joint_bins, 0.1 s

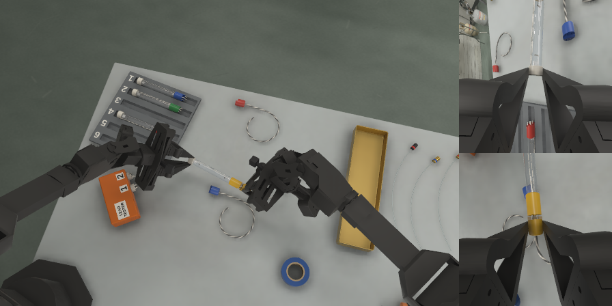R joints 52 50 45 23 65 158, 398 74 890, -7 49 -87, 91 -32 -26, 18. L joints 21 9 123 72 29 22, 439 226 891, 35 -63 -70, -75 26 -61, 17. Camera 130 64 1785, 36 7 -93, 19 -98 0

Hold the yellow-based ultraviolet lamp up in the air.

128 128 128 128 127 128 32 128 128 128 128 128 128 27
